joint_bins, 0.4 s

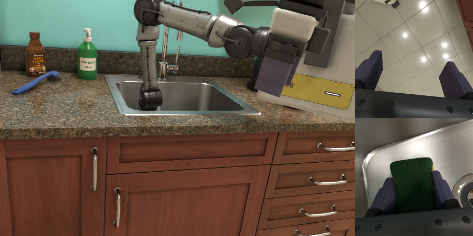R joints 4 104 -94 115 39 -51 10, -47 -653 832, -49 -46 -74, -69 72 0, 55. L joints 109 18 -88 84 -72 91 -16, 538 9 1235, 3 -14 -99, -99 -10 -2, 94. Torso joints 370. Base. Camera 1067 137 1342, -82 -46 -34, -52 85 10

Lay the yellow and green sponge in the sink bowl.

129 121 130 119 138 128 126 145 128 128 128 128 128 128 128 255 128 128 128 128
